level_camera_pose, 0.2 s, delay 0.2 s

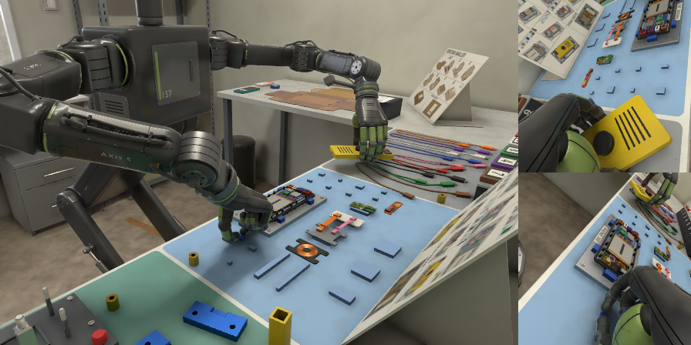R -30 388 575, -1 100 0, 67 0 74, 0, tips 18 35 107, 19 55 108, 6 45 63, -11 43 56, -22 42 51. L 276 335 927, -3 100 0, -2 0 100, 67, tips 15 -7 124, 21 -90 125, 4 -90 125, -13 -90 121, -27 -85 109. Base. Camera 388, 0 40 92, 100 -1 0
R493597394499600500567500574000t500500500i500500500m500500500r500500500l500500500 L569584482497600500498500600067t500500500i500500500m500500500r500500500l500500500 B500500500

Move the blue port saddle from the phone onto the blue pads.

R493597394499600500567501574000t501509495i501493496r501499500 L569584482497600500498500600052t504439476i500539494m501521497r500511500
